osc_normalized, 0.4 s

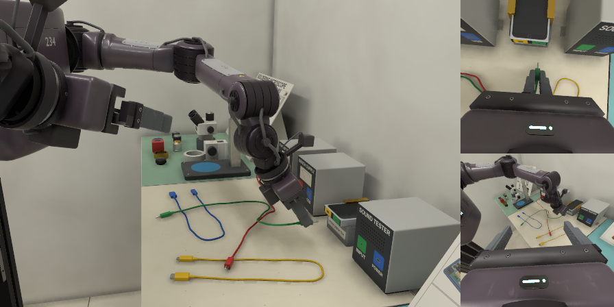R 396 -258 337, 20 92 -34, 97 -24 -7, 110. L 645 53 63, 50 18 -85, 34 -94 0, 9. Base. Camera 590 -699 433, -13 95 -30, 99 13 0

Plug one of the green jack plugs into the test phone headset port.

[0.000, 0.000, 0.000, 0.000, 0.000, 0.000, -1.00, 0.157, 0.059, 0.000, 0.000, 0.000, 0.000, 1.00, 0.000, 0.000, 0.000]
